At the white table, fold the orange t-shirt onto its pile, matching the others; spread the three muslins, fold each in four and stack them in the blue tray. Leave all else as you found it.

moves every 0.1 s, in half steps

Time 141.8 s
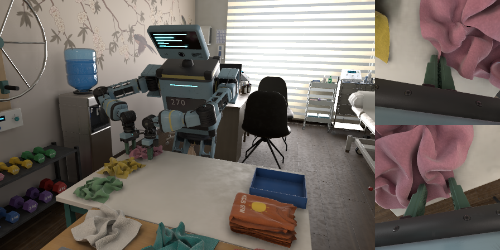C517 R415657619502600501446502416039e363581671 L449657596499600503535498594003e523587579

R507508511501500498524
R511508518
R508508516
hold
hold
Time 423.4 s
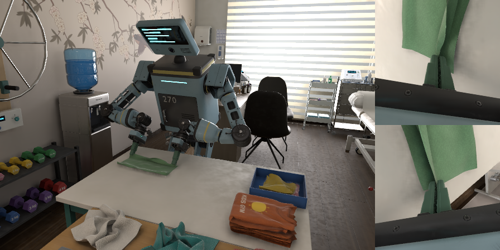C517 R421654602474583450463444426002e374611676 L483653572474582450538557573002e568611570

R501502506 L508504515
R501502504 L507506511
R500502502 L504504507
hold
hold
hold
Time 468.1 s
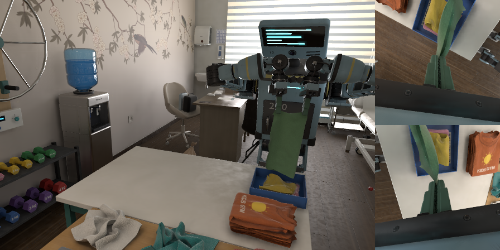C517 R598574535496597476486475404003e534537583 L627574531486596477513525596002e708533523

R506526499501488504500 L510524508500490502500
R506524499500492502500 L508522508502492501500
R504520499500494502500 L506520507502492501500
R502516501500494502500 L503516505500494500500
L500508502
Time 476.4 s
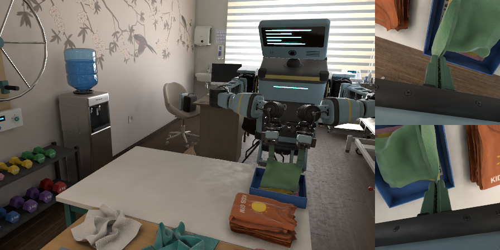C517 R587620509497597478466478409003e538563578 L614619499488598481533522592002e697558520

R505480513500498500500 L508480515498498500500
R506472517498498500500 L509472518
R507472519499498502500 L509472520500498500500
R509468520500496502500 L510468524500496500500
R510466522500496500500 L511466526
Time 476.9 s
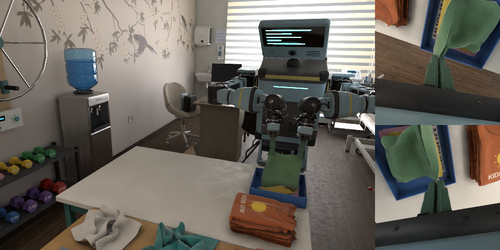C517 R589612514497597477468477408003e536559579 L617611504488597480531523592002e700555519

R510460524498496500500 L513460526499496502500
R511458526499496502500e493472506 L514458530e517474502
R513456526500494502500e497468503 L515456533500494502500e513470503
R513454528500492502500 L515454535500492502500
R514452530500492502500 L518452537500492502500
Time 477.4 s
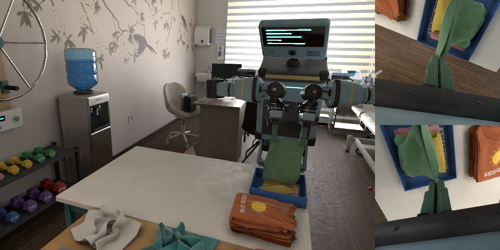C517 R592600521497597476474476407003e534553581 L621599513487597478525524594002e704548520

R514446530500492502500 L516446539500492502500
R514444532501490504500 L519446541500490502500
R514446532501490504500 L519446541500490502500
R515444527500490502500 L516444537500492502500
R515444525502492501500 L515444535502492501500
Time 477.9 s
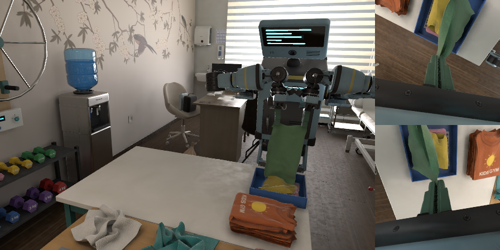C517 R596584529497597476483475405003e534545582 L625584524486596477516525595002e708540521

R512442524503492503500 L515442533502490501500e504460509
R512444522501490504500 L514442532502490501500
R512452524500490502500 L514450532500492502500
R512464524500492502500 L514466532500492502500
R513476528500494502500 L515478533
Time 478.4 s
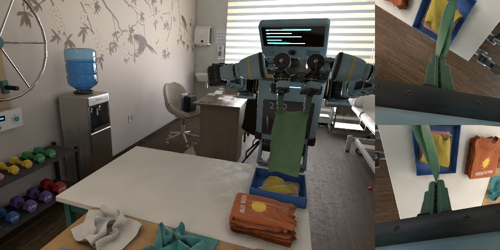C517 R600571536496597476491476403003e536537582 L629571533486596477508524597002e709532523

R514486532e499484504 L516488537502496500500
R515494533e499486504 L516492537
R513496534502498500500 L515496535
R511496528 L513498528500498500500
R507504521 L509502520
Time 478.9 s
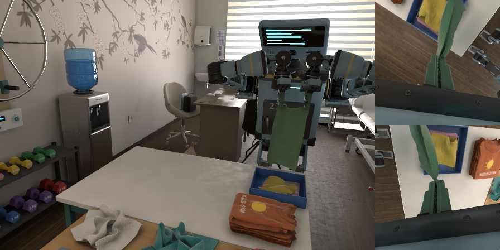C517 R603570544497597477493476403003e536534583 L633570542487596477506524597002e710529524

R505510513 L505508513
R505516511 L505516511
R502522510 L504522507
R501526506 L503526505
R501526504 L501526504e500508498
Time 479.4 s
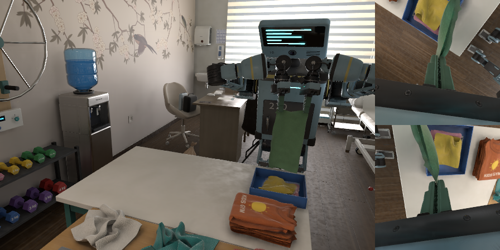C517 R604575547497597477493477403003e535536583 L634575544487596477506524597002e710531523

R500524502 L500524502e504502499
R500514500 L500514502e500502500
hold
hold
hold
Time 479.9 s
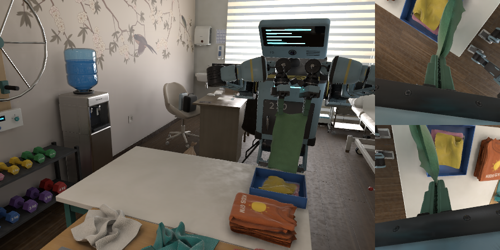C517 R604578547497597477493477403003e535538583 L634578545487596477506524597002e710532523

hold
hold
hold
hold
hold
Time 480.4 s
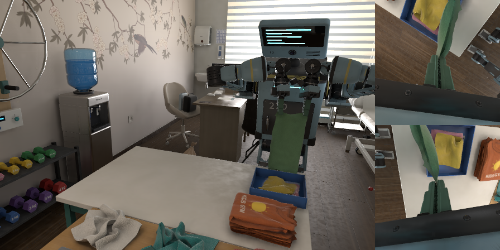C517 R604578547497597477493477403003e535538583 L634578545487596477506524597002e710532523

hold
hold
hold
hold
hold
hold
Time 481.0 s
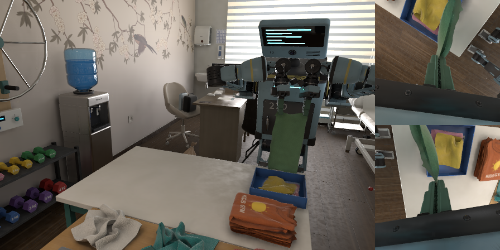C517 R604578547497597477493477403003e535538583 L634578545487596477506524597002e710532523

hold
hold
hold
R496502493 L498502490
R494504483498502500500 L495504481500502500500
R490506478 L492506475
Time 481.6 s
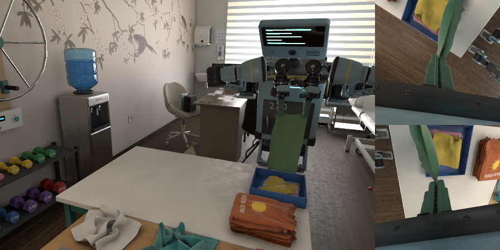C517 R603578544496597476492476403003e535538583 L633578542487596477507524597002e710533523

R490506476500502500500 L489506474500502500500
R489508472500504500500 L488508470500504498500
R488510470500504500500 L487510466
R488514468500504498500 L486514462498506499500
R486516468500506498500 L486516460498508499500
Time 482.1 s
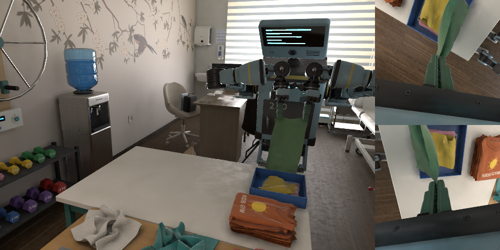C517 R600581536497597477488476404003e535541582 L629581533487597477512524596002e710536522

R485522467498508499500 L485520458500508498500
R485526465498510499500 L482524455500508498500
R483528465500510498500 L481530455500510498500
R483530465500510498500 L480530453498510499500
R485532465498510499500e500514498 L482532455498508499500
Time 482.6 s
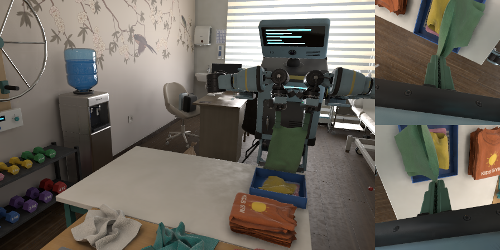C517 R596589527496597476479476405003e535546581 L625589520487597478520524595002e708542521

R485534465497508497500e500514498 L482534455498508499500
R483534465499508496500 L481536457500508498500e489514497
R483536467500508498500 L481536459500508498500
R485534467498508499500 L481534459498508499500
R486534468500508498500 L484532461498508500500
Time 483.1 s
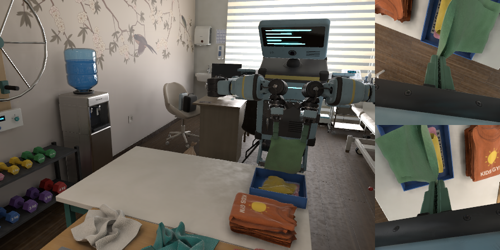C517 R591598518496597475471475407003e535551580 L620598509487597478528524593002e704546520

R486532470500506498500 L485530467500506500500
R487528472498504499500 L486528468500504498500
R490526476498504500500 L486528470498504499500
R490524478500504500500 L487524474498504500500
R491520482500504498500 L488520478500504500500
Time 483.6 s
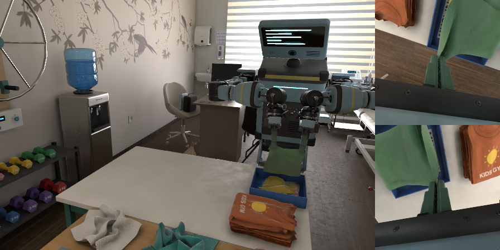C517 R588606511496597475467475409003e537555579 L616606501487597478532525591002e700551520

R492516485500504498500 L491518482
R494510491 L495510489
hold
R500500500
hold
hold
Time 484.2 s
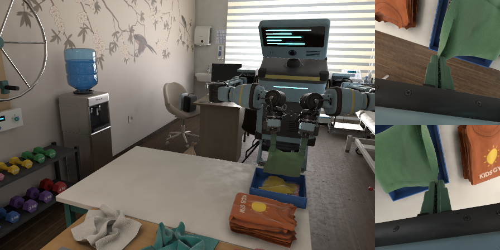C517 R587608509496597475466475409003e537557578 L615608499487597479533525591002e699553520

hold
R499502494502500500500 L499502494
R497506488504500499500 L495506489503500497500
R496508483506500499500 L494510483505502497500
R493510481505500497500 L493510481506502499500
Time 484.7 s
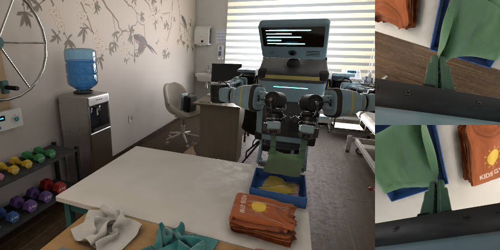C517 R586609506497598478466479409003e539557577 L614609496488598481534522592002e697553520

R493510479507500496500 L492510477508500498500
R492510475508500498500 L492510477508500498500
R494510475508500498500 L492508475507500496500
R494510475507500496500 L492508475509500496500
R492508477507500496500 L492508477509500496500
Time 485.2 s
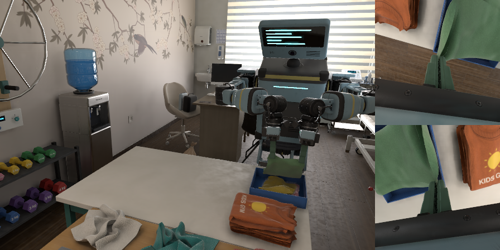C517 R584612500500599486465487407003e545559574 L612611489491599490534513593002e691555520

R493506479507500496500 L493508479508500498500
R494504483508500498500 L494506483506500499500
R497504486506500499500 L495504487504500499500
R498502492 L498500492502500500500
hold
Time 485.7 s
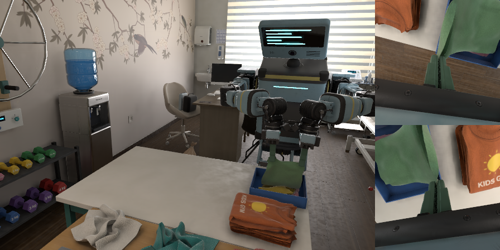C517 R583613496502600491465492407003e551560571 L611613486492600494534508594002e685557521

hold
hold
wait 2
L500500498
Le496492501
hold
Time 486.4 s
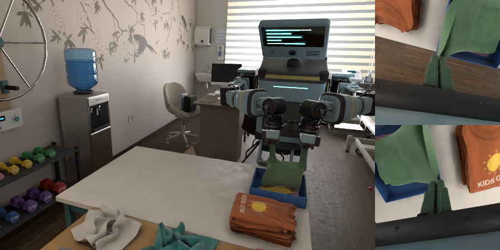C517 R583612496502600490465492407003e551559571 L611612485492600494534508594002e685556521

hold
hold
hold
R499500494 L499500494
R495500489 L497500488
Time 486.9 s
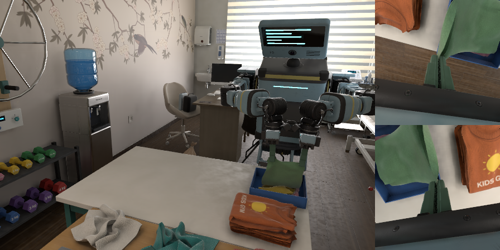C517 R583613495502600490465492407003e551559571 L611612485492600494534508594002e685556521

R494502485 L495502487
R494502485 L494502485
R497502486 L494502485
R495500489 L495500489
R498500492 L499500494
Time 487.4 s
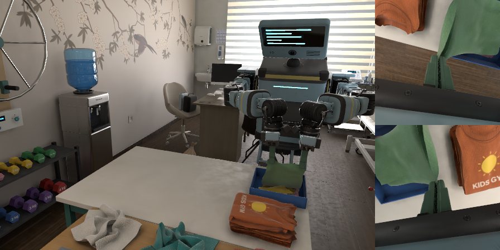C517 R581613492502600490465492407003e555559569 L609613481492600494534508594002e681556522

R500500498
R502508508498500500500 L501508506
R504516516496500501500 L506516515496500501500
R508520523496500501500e470506512 L508522525494500501500
R511520528494500501500 L511520528492500502500
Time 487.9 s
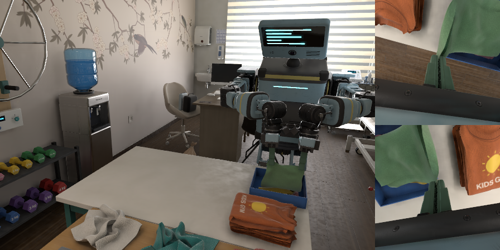C517 R583616495501599487465488407003e551561571 L611616485491599491534512593002e685557521

R515516533493500504500 L512518532492500502500
R513514536493500504500 L513514536495500503500
R513508536494500501500 L514510538495500503500
R511506536494500501500 L513506536494500501500e530494497
R510504532494500501500 L512504532496500501500
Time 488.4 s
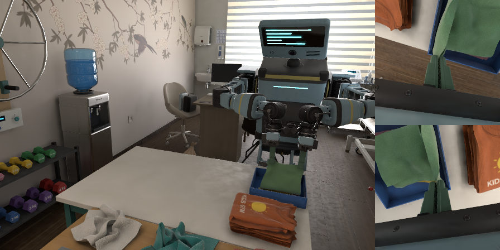C517 R586619505498598481466481408003e542562576 L614619495489598484534519592002e694558520

R509502527 L509502527496500501500
R503502514 L506502515
R501500504500500500500
hold
hold
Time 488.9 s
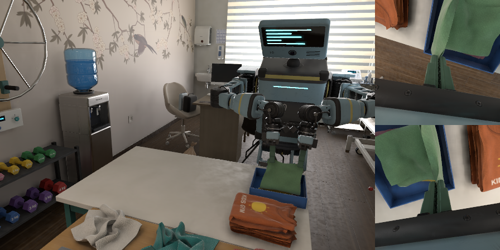C517 R587620508498598480466480408003e539563578 L615620497489598483533520592002e697558520

hold
R504502509498500500500 L502502508498500500500
R506504517497500503500 L506504517
R508508523497502503500 L510508524497500503500
R509510527496502501500e488498509 L511510526495500503500
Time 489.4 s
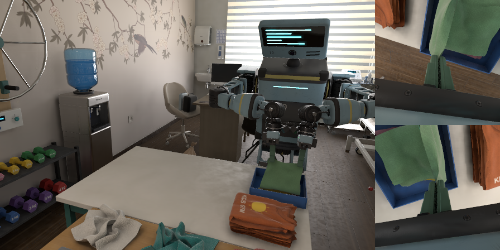C517 R589621512497597477465478409003e538563579 L617621501487597481533522592002e699558520

R512514530494500501500 L509514529494500501500
R510516531494500501500 L510518531496500501500
R511524534496500501500 L513524534496500501500
R513526534496500501500 L513526534494500501500
R513534534497500503500 L513534536
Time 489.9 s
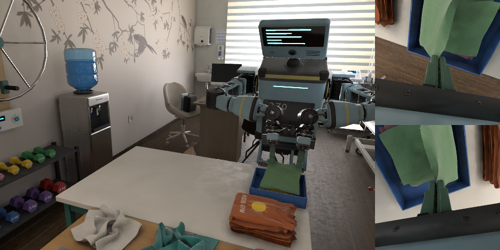C517 R592627521495596473466473410003e534565582 L619627510486596476533527590002e703561520

R513540536497500503500 L513542536496500501500
R513542534496500501500 L512542532496500501500e506516500
R510542531496500501500 L510540531497500503500
R509540529496500501500 L509540529497500503500
R509538527496500501500 L509540527496500501500
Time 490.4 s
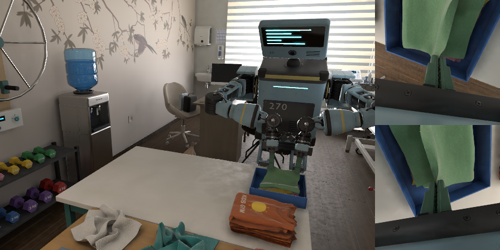C517 R595638530494595469467469411003e533572584 L623638519485595473532531590002e705567520

R508538523496500501500 L508538523496500501500
R507534519496500501500e503514503 L505534521
R506530515 L506532515498500500500
R505526511498500500500 L505526511496500501500
R504524509498502500500 L504524509
